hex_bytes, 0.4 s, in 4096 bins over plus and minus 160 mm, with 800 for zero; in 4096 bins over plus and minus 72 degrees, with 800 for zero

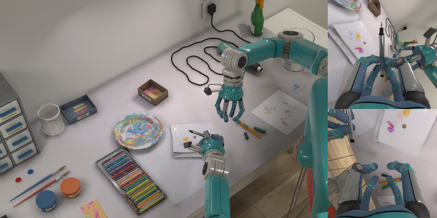R 156 1294 1179, -8 93 -37, 46 36 81, 32, tips 0 -23 123, 23 0 123, 0 23 123, -22 0 123. L 81 1288 1077, -3 38 93, -34 -87 35, 11, tips 0 11 123, 14 0 123, 0 -13 123, -11 0 122. Camera 1403, -4 72 69, 100 6 0

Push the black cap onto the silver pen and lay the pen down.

6AD9268446D77BA34CBFB800800800800800800800800800800800800800800800800800800FFF80080080080080080080080D800800800800
